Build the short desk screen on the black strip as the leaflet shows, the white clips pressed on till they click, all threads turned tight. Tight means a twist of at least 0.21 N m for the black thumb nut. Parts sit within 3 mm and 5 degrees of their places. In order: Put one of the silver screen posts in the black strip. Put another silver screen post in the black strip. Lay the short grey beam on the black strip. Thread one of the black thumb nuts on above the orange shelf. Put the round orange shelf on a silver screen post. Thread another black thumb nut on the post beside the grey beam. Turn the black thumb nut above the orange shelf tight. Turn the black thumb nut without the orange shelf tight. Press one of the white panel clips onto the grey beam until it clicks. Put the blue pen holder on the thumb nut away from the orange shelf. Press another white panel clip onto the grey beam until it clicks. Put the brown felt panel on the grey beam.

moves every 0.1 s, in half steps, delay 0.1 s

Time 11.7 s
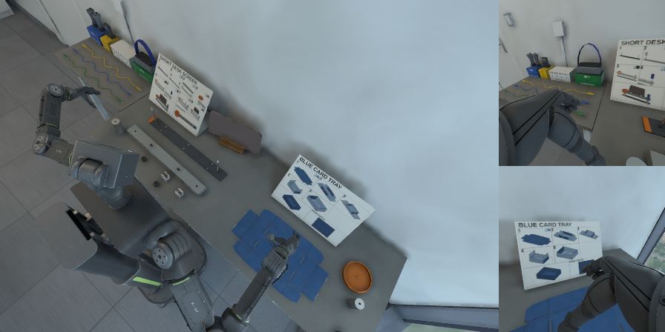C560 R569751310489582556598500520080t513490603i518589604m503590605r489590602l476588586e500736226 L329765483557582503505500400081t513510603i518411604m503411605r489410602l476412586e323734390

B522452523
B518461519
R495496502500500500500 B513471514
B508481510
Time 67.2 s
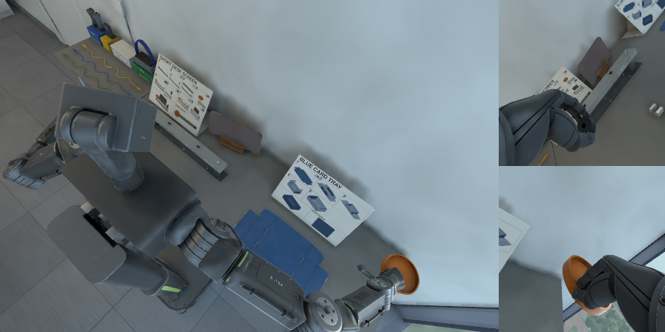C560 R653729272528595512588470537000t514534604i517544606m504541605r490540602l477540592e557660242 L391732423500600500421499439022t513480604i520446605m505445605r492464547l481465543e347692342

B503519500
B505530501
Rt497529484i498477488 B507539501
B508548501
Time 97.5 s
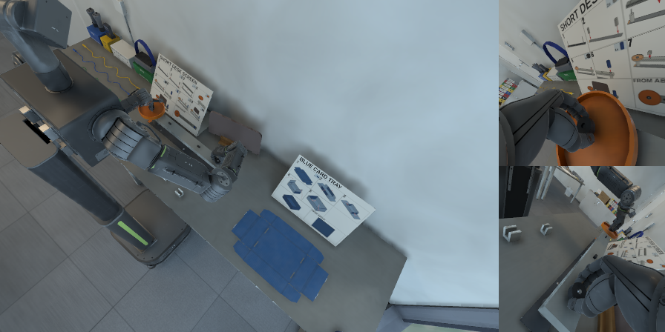C560 R493776409499600499417500556022t514520605i520554605m504554605r491536547l482535543e493695339 L396775488500600500523500403022t512480604i520446605m505445605r492463547l481465543e346727414

R497502501501598498500t500522493m501492497 L499502497499614497500t503478494i498511497m500511496
R500502500501610498500 L501502498499614497500
R500502500500614500500e487488442 L502502496499614497500
R497502501502614501500e462518443 L502502496499614497500
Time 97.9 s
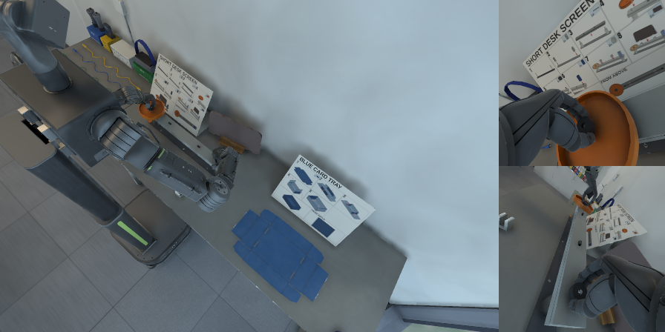C560 R493777409500600498458502591022t511520604i520554605m505555605r491536547l482535543e493693330 L396775488500600500459500409022t512480604i520446606m506445605r492463547l481465543e325722425

R496502503504612502500t504521494m499490497 L503502495499616497500
R499502502504612500500 L501502494498616499500
R502502501504614500500t508522494i499492498 L498502495498614499500e480400645
R504502497504618497500 L496502500498612499500t506477493i499508497
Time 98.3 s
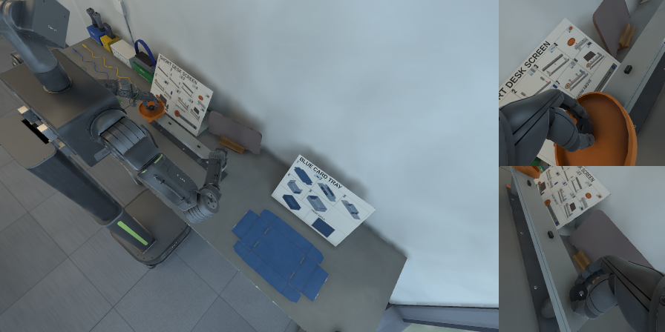C560 R492777409498600499520501598022t508519604i519552605m504555605r491536547l482535543e484699321 L397775487500600500411500455022t510481605i519448605m506445605r492463547l481465543e312708448

R503502495501618498500 L495502502499610497500
R503502495501618498500 L495502502501610498500
R500502496501618498500 L497500501499612497500
R498502495499616497500 L499500497499614497500
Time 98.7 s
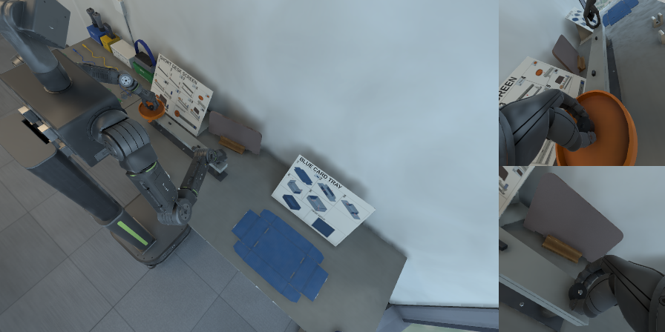C560 R493776409498600502577500564022t512520605i520554605m504555605r491536547l482535543e460716321 L396775487499600500401499516022t515480604i519446605m506445605r492463547l481465543e315696466

R497502496498616499500t505522493i498490496 L499500497497616496500t499479494i499511497
R497502496498616499500 L499502497497610496500
R499502497500616500500 L499500497499580497500e562504523
R498502499501610498500e407508643
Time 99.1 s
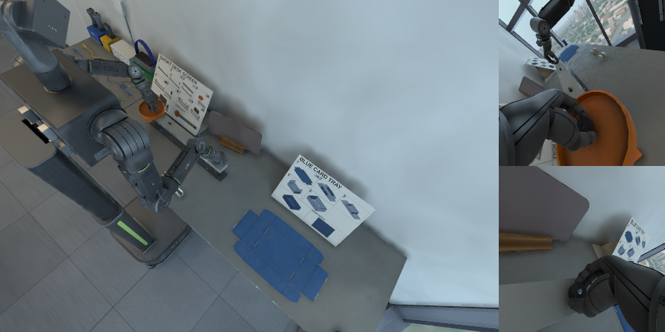C560 R493777409500600502599500511022t514520604i520555605m504555605r491536547l482535543e438725336 L396775487500600500426500567022t515480604i519446606m506445605r492463547l481465543e326698470

R496502498498578499500t501521493e423500616 L502500496500516500500
R494502499498542499500
hold
hold
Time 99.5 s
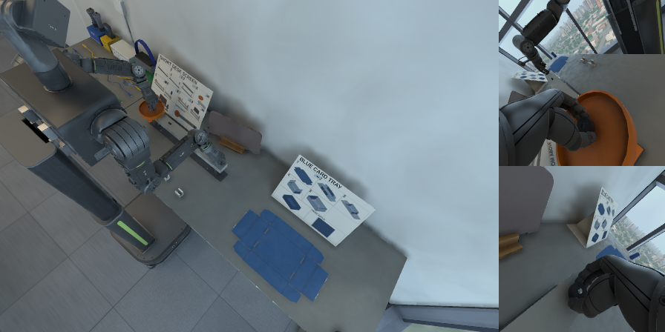C560 R493777409501600502592500462022t514521604i520555605m504555605r491536547l482535543e426726355 L396775487501600499440501580022t515480605i520446606m506445605r492463547l481465543e330698472

Lt498479494
hold
Rt500510498i499493499m500495498 L501500498t499489497i499505498m499505498
R498502499499500502500t500499500i500499500m500499500 Lt501500500i500499500m500501500
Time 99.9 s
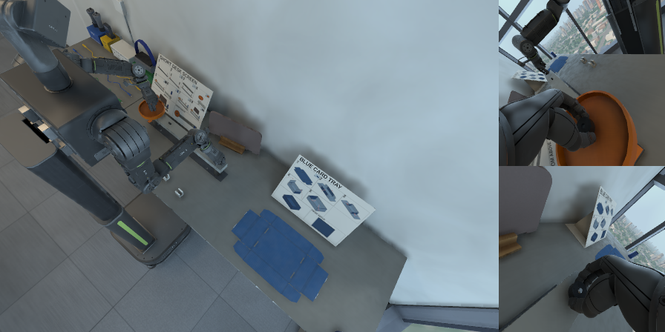C560 R493777409501600501592499461022t514521604i520556605m504556606r491536547l482535543e425726356 L396775487500600499440501580022t514480605i520446606m506445605r492463547l481465543e330698472

R497500501i500501500m500501500e495498511 L500500500t501501500m500499500
Rt500499500i500501500m500501500e492498512 Lt500501500i500499500m500499500
R497498501499476502500t500498500i500502500m500502500e510502476 L499498502500476500500t500502500i500498500m500498500
R498498499497434501500t500497500i500502500m500502500e535504422 L499498502502436501500t500502500i500497500m500497500
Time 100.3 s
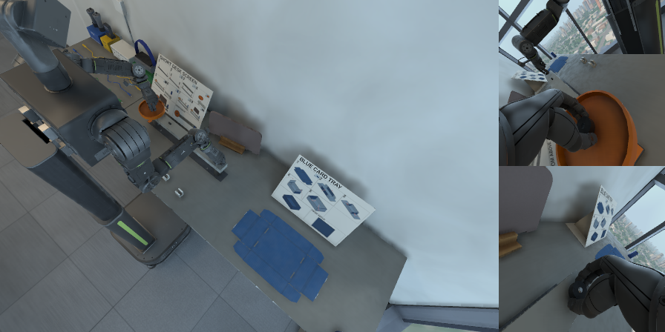C560 R493777409500600501592500461026t514519604i520558606m504558606r491536547l482535543e424726357 L396775487501600499440501580026t515482605i520444606m506443605r492463547l481465543e330698472

R498500499498396499500t499496500i499504499m500505499r500499503l500499503e561500376 L498498499502398501500t499504500i500492500m500494500r500501503l501502502
R499500497500376500500t499498500m501505499e590486353 L499498497502376501500t499501500m500495500l500501502
R497498496502370501500i500502500m501503500r500498506l500499505 L500498496500368500500i500495499m499497500r500502506l500502504e426484469
R499498497501370503500t499500500m501500500r500500503 L503496495499370497500t499499500i500500499m499500500r500501503l500500503e437510448
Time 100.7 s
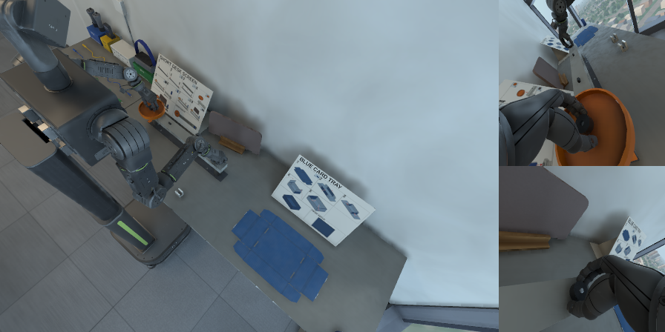C560 R493777409501600499599499517034t514516604i520562605m505563605r491535550l482534545e432726340 L395776488498600500406498535036t514485605i520437606m506437605r492465549l482466545e320696469

R499500497501368503500r500501503 L508496493500372496500t499499500i500501500
R500498500502368501500r500500502l500500501 L507496495500370496500r500500502l501500501e470582377
R498498499502366501500l501500501 L504496500502366496500l500500501e499606347
R499498497501366503500 L497496505503364499500i500501500l500500501
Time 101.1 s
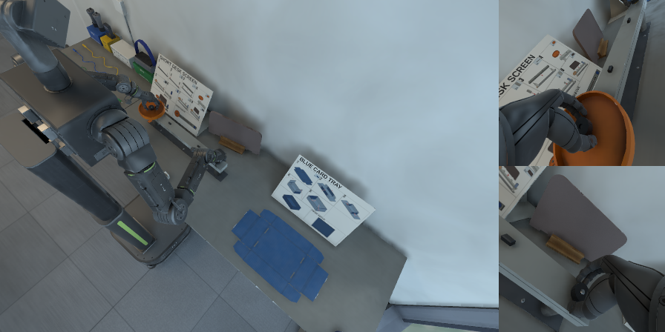C560 R492777409501600499559500580034t513516604i520562605m505563605r491535554l481534548e456717321 L397776487500600498407499463034t513484605i520437605m505437605r492466553l482466548e311701458

R502498492501370503500r500500501 L490498506504364502500r500500502l500500501
R508498488501378503500l500500501 L491498504504368502500l500500501
R515498488499384502500r500499501e594428552 L490500502503372504500
R513496493500380500500e551472559 L494500499501372503500r500501501l501501501
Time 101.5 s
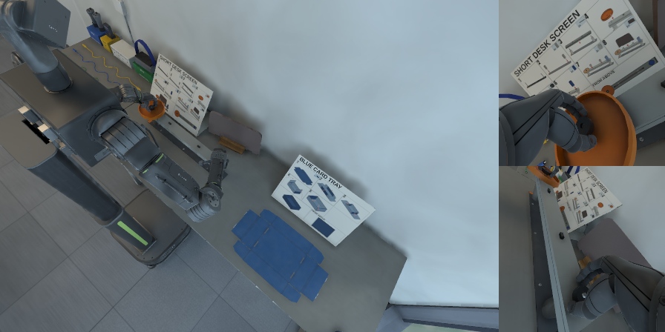C560 R491777409501600499496501600034t513516604i520562605m505563605r491535555l482533549e485698322 L397775488501600498450499413034t513484605i520438605m505437605r492466555l482467549e320719431

R504492500501372503500l500499500e523504570 L495500497501370503500
R497492505504366504500e513516585 L496498498501366503500e670522430
R497492505502376505500 L499498497501376503500e686502433
R498494504503412504500 L500498496501412503500
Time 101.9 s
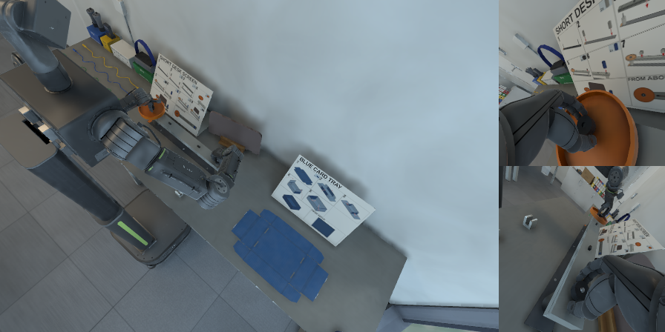C560 R493777408501600499425501566034t513516604i520562605m505563605r491533555l482533550e492696333 L396775488502600499531499405034t513484605i520438605m505437605r492467556l482467550e343727415

Le586492472
hold
L496500496499496502500
R496496500
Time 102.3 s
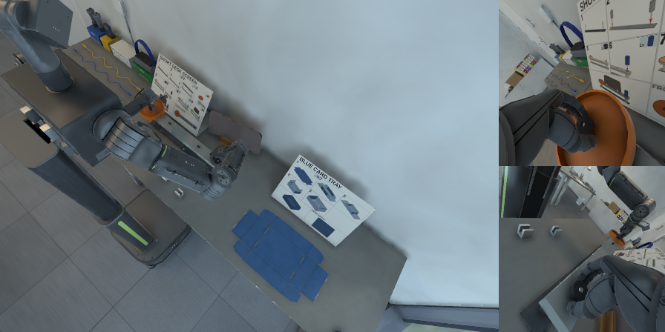C560 R493777408500600501409500542034t513516604i520562605m505563605r491533555l482533550e493697341 L396775488501600500557499418034t513484605i520438605m505437605r492467556l482467550e361726408

Ri500499500 Lt500499500m500501500
Rt500504500i500495500m500495500 Lt500495500i500505500m500505500
Lm500505500
Rt500504500i500495500m500495500 Lt500495500i500505500m500505500
